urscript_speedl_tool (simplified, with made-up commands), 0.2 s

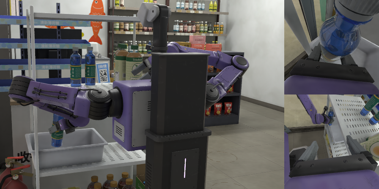R -20 214 1606, -79 62 3, -23 -33 91, 94. L -413 485 1603, -69 46 55, 62 -1 78, 58. Camera 694, 0 18 98, 100 -2 0

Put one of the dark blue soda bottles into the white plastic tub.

right: speedl(in_tool([0.000, 0.000, 0.000, 0.00, 0.00, 0.00]), a=5)
right: rq_move(0)
left: speedl(in_tool([0.002, 0.082, 0.185, -0.20, -0.05, 0.10]), a=5)
left: rq_move(130)
